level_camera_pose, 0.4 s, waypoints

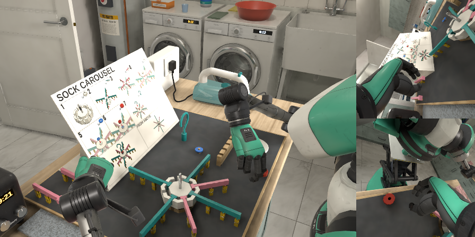R 202 590 688, 1 100 0, 35 0 -94, 25, tips 15 27 124, 23 67 125, 7 67 125, -10 41 66, -21 39 59. L -199 536 570, -39 82 42, -24 35 -91, 17, tips 15 -30 124, 24 -63 125, 6 -63 126, -10 -40 66, -22 -39 60. Base. Camera 648, 0 52 86, 100 0 0
R551648422501600500535500406025t500500500i500500500m500500500r500500500l500500500 L450634393461582542476535409017t500500500i500500500m500500500r500500500l500500500 B500500500

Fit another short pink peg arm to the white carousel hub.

R550648422501600500535499406025i500499500m501500500r500500499l500500499 L428643415472578556452539421017
